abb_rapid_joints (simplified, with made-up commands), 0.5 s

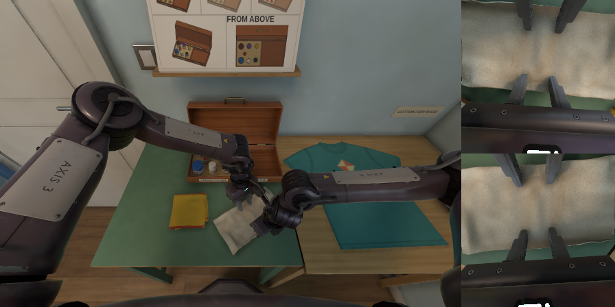R joints 81 44 -111 126 -59 -31 128, 352 -105 816, 21 14 -97, 58 -81 0, 34. L joints 99 -1 -129 83 -44 24 34, 425 -54 816, -19 -14 -97, -59 81 0, 34. Torso joints 723. Base. Head 0 48. Camera 132 -1 1432, 67 0 -74, 0 -100 0
T_ROB_R: MoveAbsJ [80.8,44.5,-110.7,125.9,-59.2,-30.8,128.0], v10, fine, tool0;
T_ROB_R: g_MoveTo 33.8;
T_ROB_L: MoveAbsJ [98.9,-0.8,-128.6,83.3,-44.5,24.4,33.8], v10, fine, tool0;
T_ROB_L: g_MoveTo 34.4;
Set_torso [723.0];
Set_base [0.0,0.0,0.0];
Set_head [0.0,48.0];

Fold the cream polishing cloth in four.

T_ROB_R: MoveAbsJ [80.6,43.9,-110.5,124.8,-59.2,-30.1,128.0], v10, fine, tool0;
T_ROB_R: g_MoveTo 7.4;
T_ROB_L: MoveAbsJ [98.6,-0.5,-129.1,82.6,-44.1,24.8,32.8], v20, fine, tool0;
T_ROB_L: g_MoveTo 12.7;
Set_torso [721.8];
Set_base [0.0,-0.1,0.0];
